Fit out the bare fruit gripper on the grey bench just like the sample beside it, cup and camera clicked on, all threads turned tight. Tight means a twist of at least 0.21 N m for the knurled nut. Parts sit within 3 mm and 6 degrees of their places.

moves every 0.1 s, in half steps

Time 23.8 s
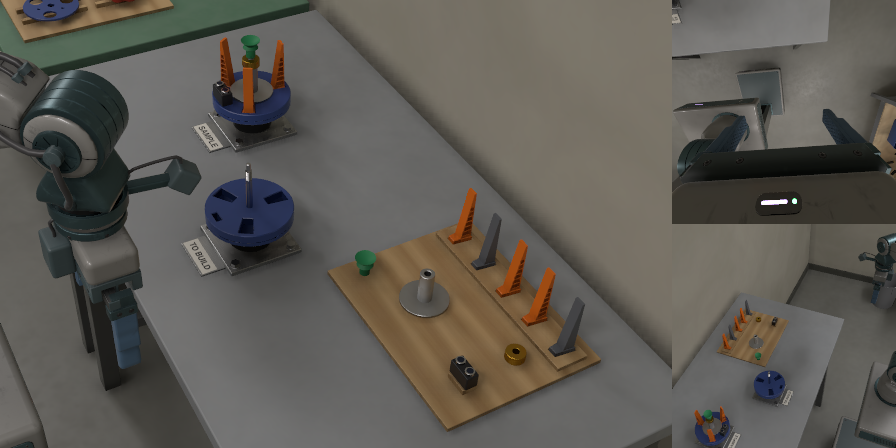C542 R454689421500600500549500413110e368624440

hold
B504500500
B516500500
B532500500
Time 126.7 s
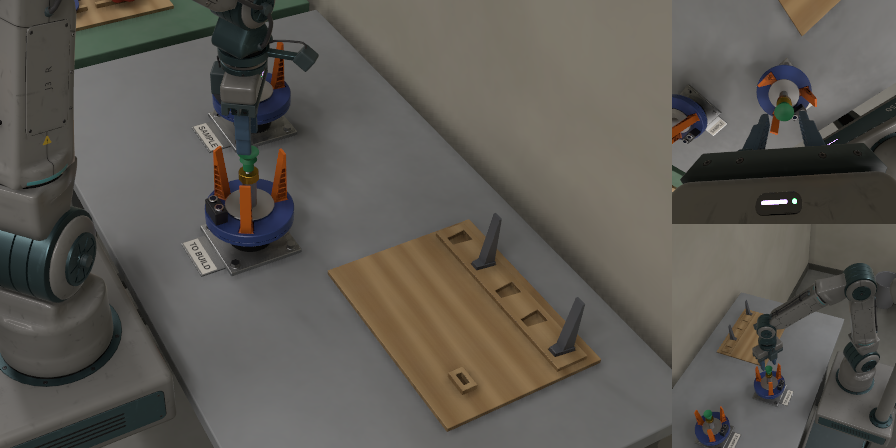C542 R478729547501600500490500400042e430623491

R489414486500500502500
R482416478
R477428471
R479446473
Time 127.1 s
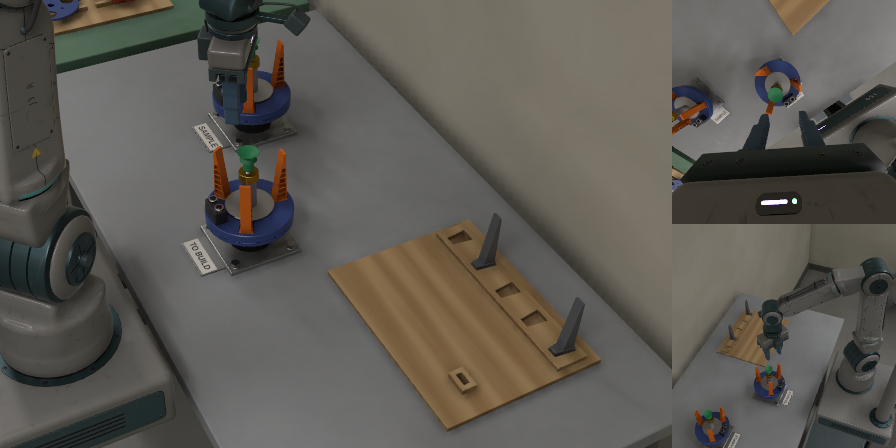C542 R474713542500600500490500400042e426622478

R482462478
R487478485
R492488490
R497494495
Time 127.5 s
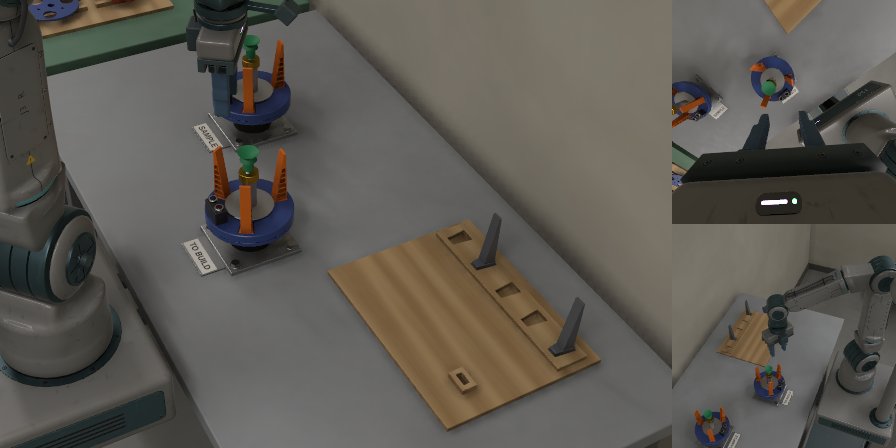C542 R472709539500600500490500400042e423621471

hold
R500500500
hold
hold
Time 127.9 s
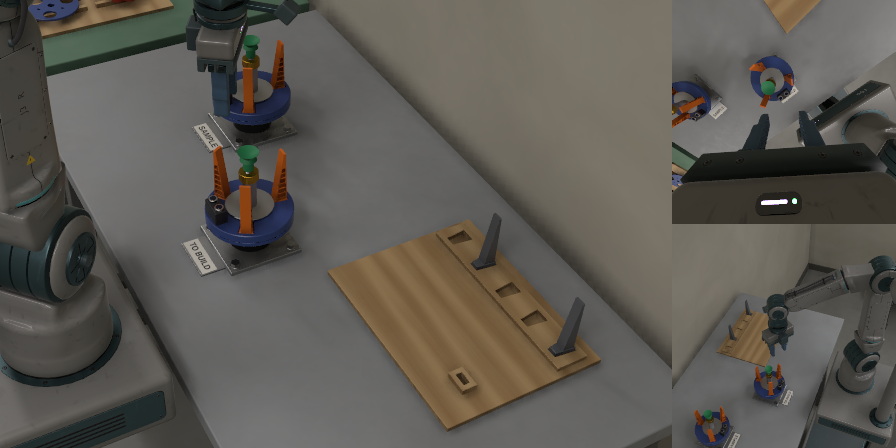C542 R472709539500600500490500400042e423621471

hold
hold
hold
hold
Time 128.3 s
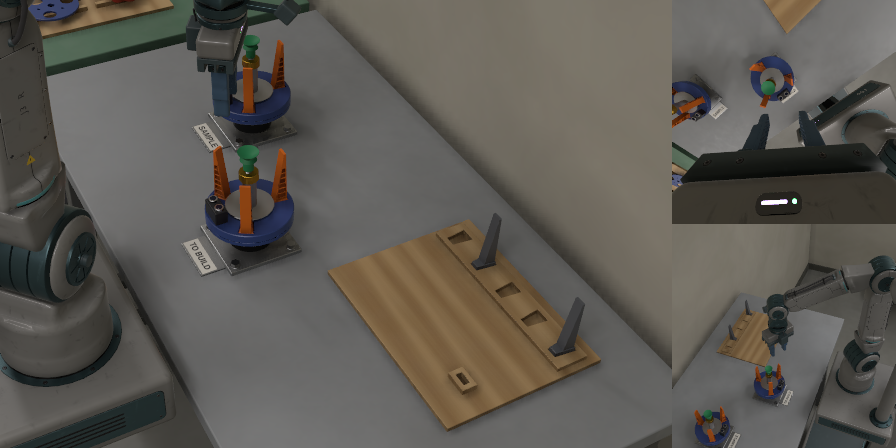C542 R472709539500600500490500400042e423621471

done
